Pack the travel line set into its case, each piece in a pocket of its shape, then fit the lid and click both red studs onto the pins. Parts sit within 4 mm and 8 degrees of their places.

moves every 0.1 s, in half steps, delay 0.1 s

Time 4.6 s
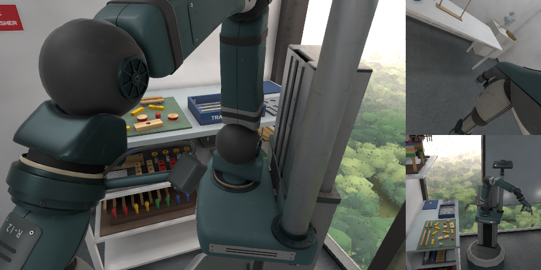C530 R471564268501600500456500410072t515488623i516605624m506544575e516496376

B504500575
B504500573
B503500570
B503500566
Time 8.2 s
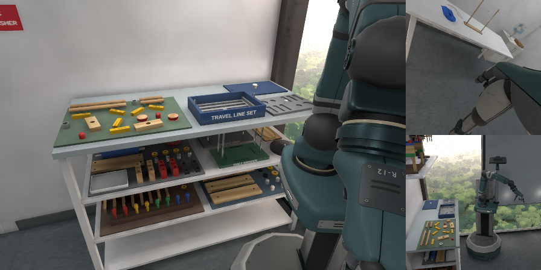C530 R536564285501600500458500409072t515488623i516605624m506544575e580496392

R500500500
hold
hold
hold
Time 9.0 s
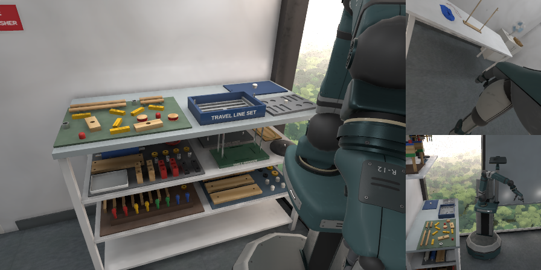C530 R537564285501600500457500410072t515488623i516605624m506544575e582496392

E400487
E373483
E354480
E344479
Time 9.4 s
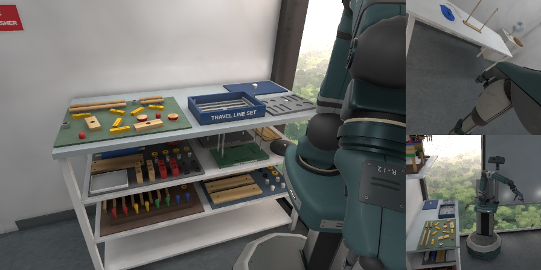C530 R537564285501600500457500410072t515488623i516605624m506544575e582496392

E343479
E351480
E368483
E393486
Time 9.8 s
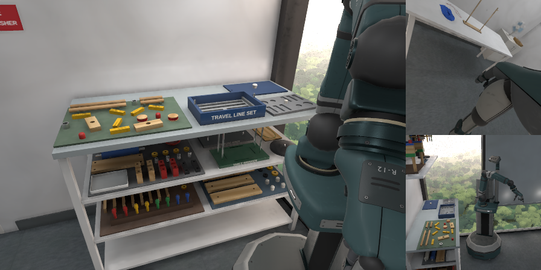C530 R537564285501600500457500410072t515488623i516605624m506544575e582496392

E425490
E458494
hold
hold
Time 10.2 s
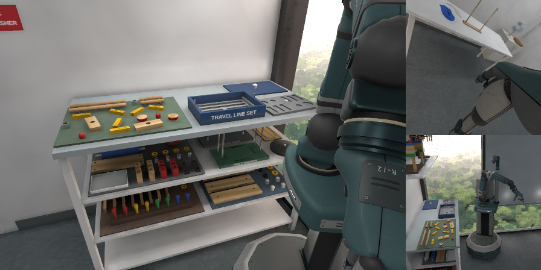C530 R537564285501600500457500410072t515488623i516605624m506544575e582496392

hold
hold
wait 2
R469502515500508500500t500508502i500493502
R436502531500516500500t500512501i500489501
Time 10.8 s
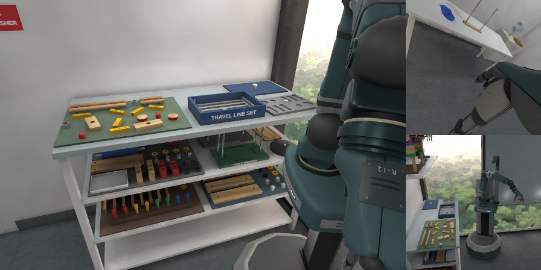C530 R536564286501600500456500410071t515488623i516605624m506544575e582496392

R415502546500522500500t500512501i500488501
R407504555500524500500t500511500i500488500
R404504562500524500500t500511500i500488500
R405504566500524500500t500511500i500488500
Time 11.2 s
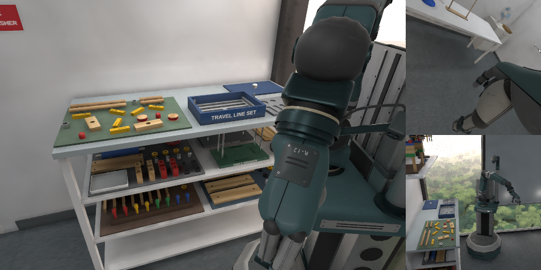C530 R518565295501600499442500419048t515503625i516589626m506544575e581496393

R408504571500524500500t500511500i500488500
R411504578500526500500t500510500i500488500
R414506582500526500500t500509500i500488500
R418506585502524502500t500509500i500495500
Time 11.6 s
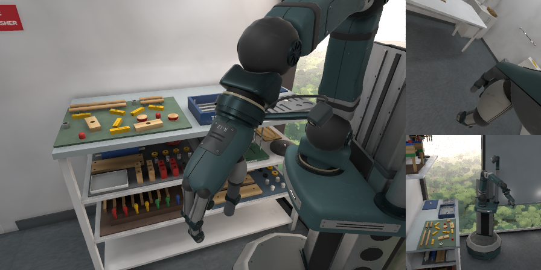C530 R499566310501600499427500431027t515516625i516573626m506544575e579496394

R423504588502524502500t500505500
R427504593502526500500t501511498i501486497m500500498
R430504597502526500500t500504500i499497500m500500499
R433504600502526500500t501514496i501487496m500500499
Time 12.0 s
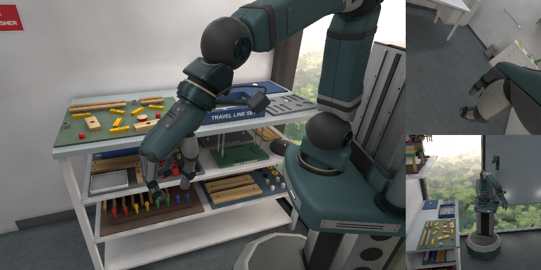C530 R484567328501600499416500446012t516526624i516563624m506544573e578496395

R441504601500524502500t499499501i499505501m500500501
R445504604500524502500
R450504607502526500500
R454504610502526500500
